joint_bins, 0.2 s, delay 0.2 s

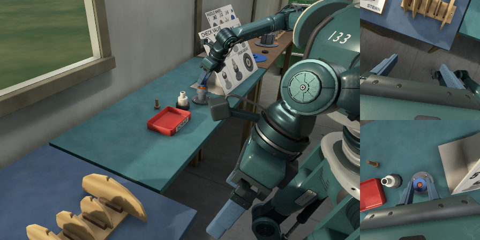R joints 29 86 -42 122 -125 71 70, 415 -428 99, 40 -22 -89, -47 -88 1, 31. L joints 27 118 -24 141 -88 56 28, 334 353 221, 41 2 -91, -24 -96 -13, 110. Torso joints 428. Base. Camera 363 655 538, 12 -85 -51, -99 -14 -1

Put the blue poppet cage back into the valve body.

127 127 127 127 126 127 129 48 128 128 128 128 128 128 128 255 128 128 128 128
